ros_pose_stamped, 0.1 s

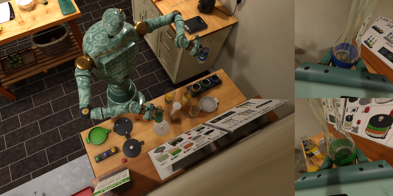R 605 -38 224, 72 60 -35, 64 -77 1, 57. L 499 488 355, 75 57 -34, 60 -80 -2, 57. Base. Camera 895 -412 1444, -33 29 -90, 66 76 0
right_pose: {position: {x: 0.6051, y: -0.0384, z: 0.2235}, orientation: {x: -0.771, y: -0.281, z: -0.538, w: 0.192}}
right_gripper: {position: 0.0571}
left_pose: {position: {x: 0.4988, y: 0.4882, z: 0.3550}, orientation: {x: -0.780, y: -0.252, z: -0.541, w: 0.188}}
left_gripper: {position: 0.0569}
base: {forward: 0.0000, left: 0.0000, turn_left: 0.000}

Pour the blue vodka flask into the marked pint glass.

right_pose: {position: {x: 0.6052, y: -0.0395, z: 0.2429}, orientation: {x: -0.771, y: -0.281, z: -0.538, w: 0.192}}
right_gripper: {position: 0.0468}
left_pose: {position: {x: 0.5345, y: 0.4487, z: 0.3643}, orientation: {x: -0.779, y: -0.253, z: -0.542, w: 0.187}}
left_gripper: {position: 0.0466}
base: {forward: -0.0001, left: 0.0001, turn_left: 0.000}
